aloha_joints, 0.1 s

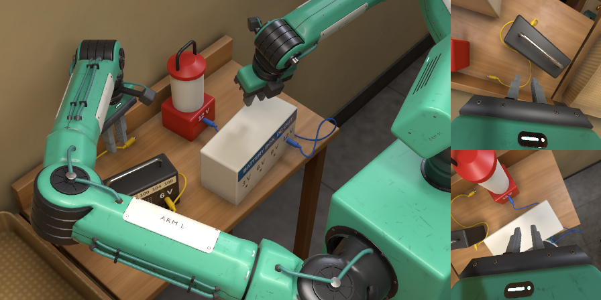R joints 101 32 -94 118 -100 89 -80, 531 -88 186, 32 -6 -95, -22 -97 -1, 22. L joints 103 30 -107 81 106 -88 61, 658 184 157, -11 4 -99, -23 97 6, 24. Torso joints 558. Base. Camera -210 737 1311, 46 -46 -76, -70 -71 1
[1.804, 0.530, -1.868, 1.416, 1.851, -1.531, 1.068, 0.22, 1.762, 0.551, -1.649, 2.063, -1.746, 1.558, -1.402, 0.20, 0.558, 0.000, 0.000, 0.000]

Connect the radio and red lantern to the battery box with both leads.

[1.792, 0.494, -1.882, 1.409, 1.774, -1.479, 0.826, 0.22, 1.770, 0.685, -1.650, 2.090, -1.745, 1.549, -1.508, 0.20, 0.559, 0.000, 0.000, 0.000]
